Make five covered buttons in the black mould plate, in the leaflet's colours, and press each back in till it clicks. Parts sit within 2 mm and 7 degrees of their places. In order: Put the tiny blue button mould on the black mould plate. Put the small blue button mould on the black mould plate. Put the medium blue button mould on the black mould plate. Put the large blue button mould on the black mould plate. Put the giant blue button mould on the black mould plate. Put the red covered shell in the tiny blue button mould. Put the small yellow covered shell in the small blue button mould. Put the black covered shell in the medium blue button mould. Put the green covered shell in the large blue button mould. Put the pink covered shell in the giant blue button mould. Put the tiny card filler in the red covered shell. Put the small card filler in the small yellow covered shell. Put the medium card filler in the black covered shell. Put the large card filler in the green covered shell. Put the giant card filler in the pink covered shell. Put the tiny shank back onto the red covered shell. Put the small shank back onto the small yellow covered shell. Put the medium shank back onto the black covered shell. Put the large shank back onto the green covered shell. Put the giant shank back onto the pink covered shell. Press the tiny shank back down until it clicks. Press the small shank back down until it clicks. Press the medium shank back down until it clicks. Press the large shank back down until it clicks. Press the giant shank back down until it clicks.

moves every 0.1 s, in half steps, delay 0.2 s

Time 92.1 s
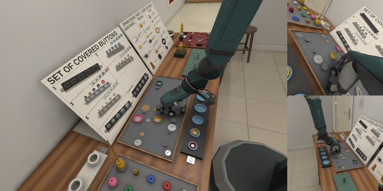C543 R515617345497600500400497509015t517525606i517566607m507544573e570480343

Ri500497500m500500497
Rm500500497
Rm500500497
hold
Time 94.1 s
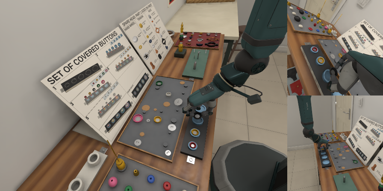C543 R537609334497600500400497501013t517527606i517566608m507544566e577469337

Rt501501500i501496498
hold
hold
hold
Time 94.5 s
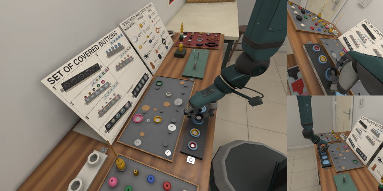C543 R538610333498600500400498501013t518527606i517565608m507544566e576471337

hold
R500508500499502503500
R501516502498502505500
R501520502499502507500
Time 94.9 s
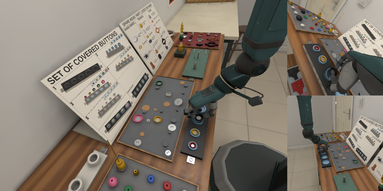C543 R538610333497600500400497501013t518527607i518565608m507544566e576471337

R499516503498502505500
R500510500499502503500
R500504500i500497499
R500500500t499500500i500499500
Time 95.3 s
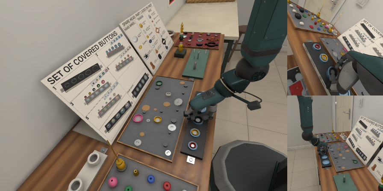C543 R538614334494600499400494503013t518527607i518565608m507544566e573475337

R500498500t500499500i500501500
Rt500496500i500503500
Rt500495500i500506499
Rt499497500i499505500m500500504
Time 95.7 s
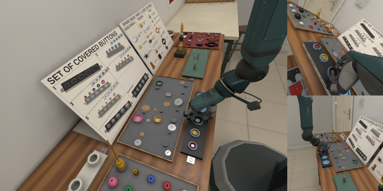C543 R538614334493600498400494503014t518526607i518566608m507544566e573475337

Rm500500506
Rm500500506
hold
R500498500m500500502
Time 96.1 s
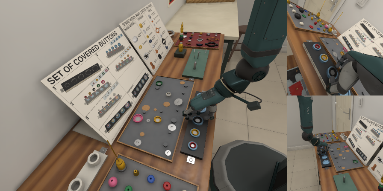C543 R538614334493600498400494503020t517522607i517571608m507543571e573475337

R500492500
R499484503
R496474512500504500500
R490470524500506500500t500497500i500503500
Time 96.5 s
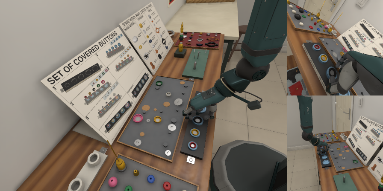C543 R538613334493600499400493503020t517522607i517571608m507543574e573475337

R479476543500510500500
R468488563500516500500
R460494580501518497500
R457498589501518497500
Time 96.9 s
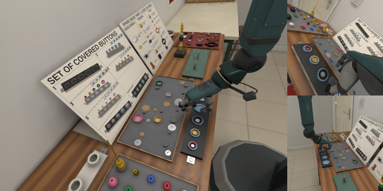C543 R535608340493600499401493509024t517520607i517574608m507543574e577470340

R454498593501518497500t499500500
R455500595501518497500
R455500595502518499500
R458500596502516499500
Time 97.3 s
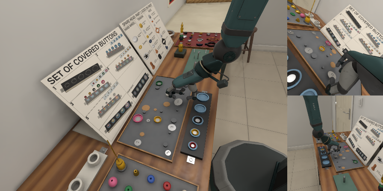C543 R525608358495600500403496522025t516519607i517574608m507543574e578471350

R456498596502516499500
R457498594499514498500
R461500583499512498500
R467502572502510499500
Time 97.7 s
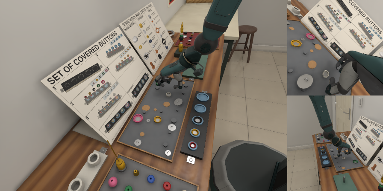C543 R516608377497600501406497534025t516519607i517574608m507543574e578474359

R475504558502508499500
R480506545
R487510531500504500500
R493512520
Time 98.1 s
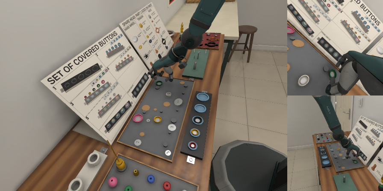C543 R509608391498600501408498540025t516519607i517574608m507543574e577478365

R498510510
R499506503
hold
hold
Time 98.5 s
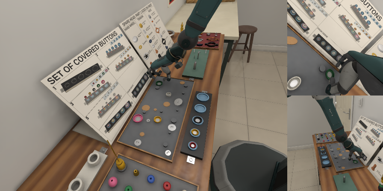C543 R508610395498600501409498541025t516519607i517574608m507543574e576482368

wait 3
R501506502
R501514502
R501522502
R501524502
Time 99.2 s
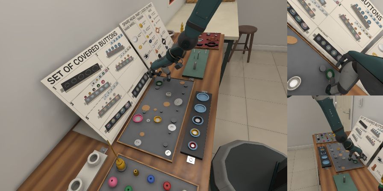C543 R508611395498600501409498541025t516519607i517574608m507543574e576482368

R499520503
R500516500
R500510500
R500504500
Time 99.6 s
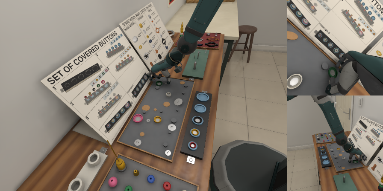C543 R508616395498600501409498541025t516519607i517574608m507543574e574486369

hold
R500500500500500500500t501504500i501495500
hold
Ri500495500
Rt500502500i500496500
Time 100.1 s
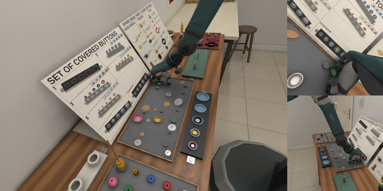C543 R508617395498600501409498541023t516520607i517573608m507543574e574487369

Rt500499499i500499499
Rt500501499i500498499m500500499
Rm500500497
Rt500503499i500497499
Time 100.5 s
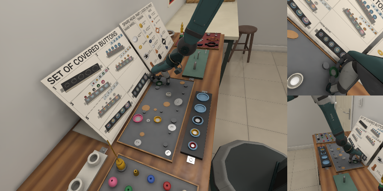C543 R507617395498600501409498541019t517522607i517569608m507543574e574487369

Rm500500497
Rt500502500i501496499m500500497
Rm500500497
Rm500500497
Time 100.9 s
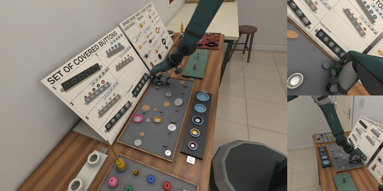C543 R507617395498600501409498541017t517524606i517568608m507543571e574487369

R500494500m500501498
R502486499
R502476499
R505468496
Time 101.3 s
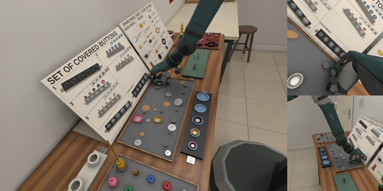C543 R507616395498600501409498541017t517524607i518568608m507544567e574487369

R516466482500498500500
R527468465500496500500
R538478450500494500500
R548490439500492500500
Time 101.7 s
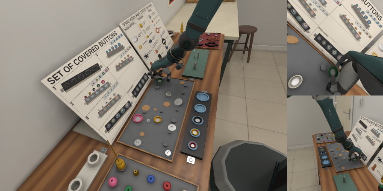C543 R509611393498600501409498541017t517524607i518568608m507544567e576481367

R555498429500490500500
R558500421499490498500
R559500419499488498500
R561500418499488498500
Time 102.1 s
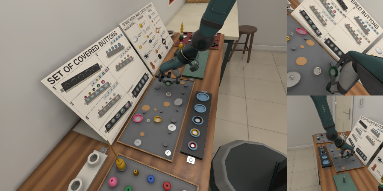C543 R519608381497600501407497536017t517524607i518568608m507544567e579474362

R561500418499486498500
R557500420500486500500
R552502428500486500500
R545504438499488498500
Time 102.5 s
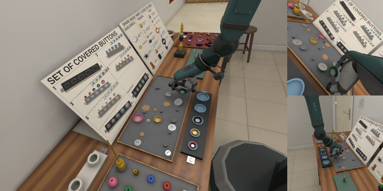C543 R531607365498600501404498527017t517524607i518568608m507544567e580469355

R537504448499490498500
R528506458500492500500
R520510470500494500500
R512514482499496498500
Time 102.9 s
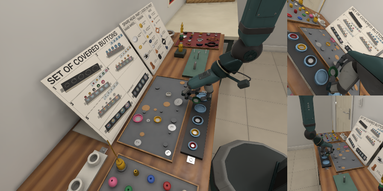C543 R541608352498600501402498518017t517524607i518568608m507544567e579468349

R505510491
R500506496
hold
hold
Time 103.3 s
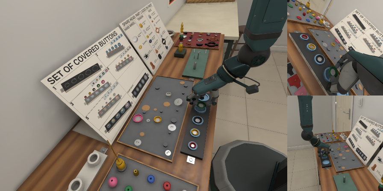C543 R544610348498600500401498515017t517524607i518568608m507544567e578470346

hold
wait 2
R501504502
R501506502500498496500
R501510502502496490500
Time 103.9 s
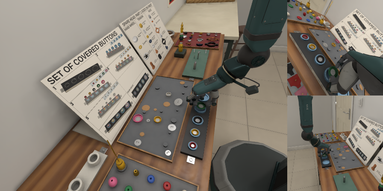C543 R544610347498600500401498515017t517524607i518568608m507544567e577470346

R499512503502496488500
R499512503502496490500
R501510502501496493500
R500508500502496495500
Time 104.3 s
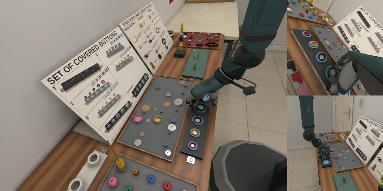C543 R544613348505600501401505512017t517524607i518568608m507544567e577471346

R500504500500498496500
R500502500
Ri500498500
R500500500t500501500i500499500
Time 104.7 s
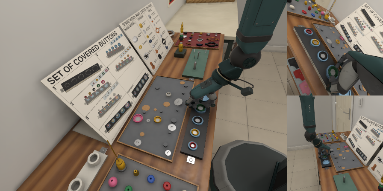C543 R544614348509600502401508510017t517524607i518568608m507544567e576471347

R500498500t500499500i500501500
Rt500496501i500503500
Rt500495501i500505500
Rt499497500m500500502
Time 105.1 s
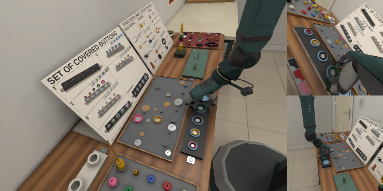C543 R544614348509600502401508510018t517523607i517568608m507544567e577471346

Rt499499499i499503500m500499504
Rt500501499m500499505
Rt500501499m500500505
hold
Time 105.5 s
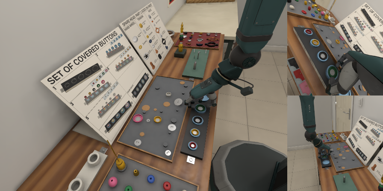C543 R544614348509600502401508510024t516519607i517573608m507544569e577471346

R500492500
R498482501m500500501
R487474499500498500500
R468470496500496500500t500496500i500504500
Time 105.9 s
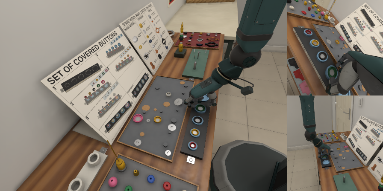C543 R544613348509600502401508510024t516520607i516573608m507544573e577471346

R443478493501494502500
R423488493502494504500
R407496491502494506500
R395498487502492506500
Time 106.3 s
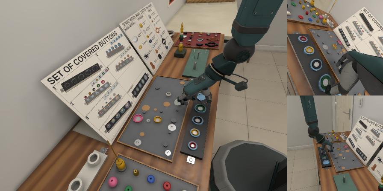C543 R536608347508600503401508507028t516517607i516577608m507544574e580467345

R391498487502492506500
R391500487502494506500
R392500486501494508500
R392498486501494508500
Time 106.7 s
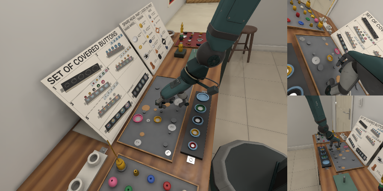C543 R514608345504600505400504502029t516517607i516577608m507544574e576472343

R404498488502494506500
R418500491502496506500
R434504493500496506500
R448506494
